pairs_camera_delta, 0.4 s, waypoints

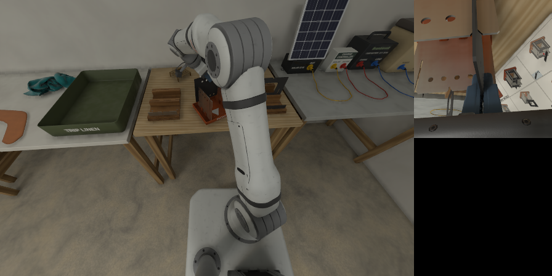R 12 -301 709, 51 23 83, -49 -72 50, 2. Base. Camera 564, 0 -58 -81

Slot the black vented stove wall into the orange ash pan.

position x=+0 y=+21 z=+29 rotation rx=+0.1 ry=+0.0 rz=+0.0 grip=-2 | base forward=+0 left=+0 turn_left=+0.0
